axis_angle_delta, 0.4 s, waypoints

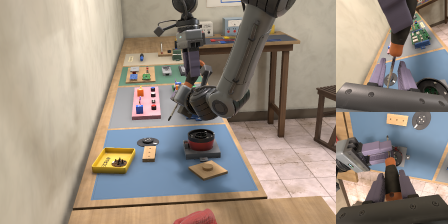R 365 -3 245, -6 22 -97, 24 -94 -23, 34. L 406 25 174, 24 -94 -23, -81 -6 -58, 30. Base. Camera 505 1181 544, -5 -94 -33, -100 7 -4

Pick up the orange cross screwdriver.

right position: 0.0 0.0 0.0; rotation: 0.64 0.77 -0.05 0.1; gripper: 2.4
left position: 0.0 0.0 0.0; gripper: 0.0
